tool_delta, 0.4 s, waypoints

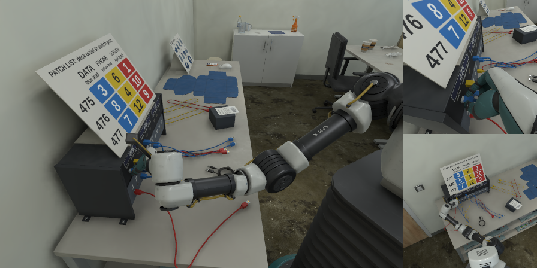R -212 499 508, -71 70 9, 18 6 98, 0, tips 11 38 123, 16 59 125, 7 45 63, -10 43 56, -22 42 51. Base. Camera 683, 0 58 81, 100 0 0

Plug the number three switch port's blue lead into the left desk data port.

R509496511499500503501t508533484i507466481m500500500r500500500l500500500 B500500500
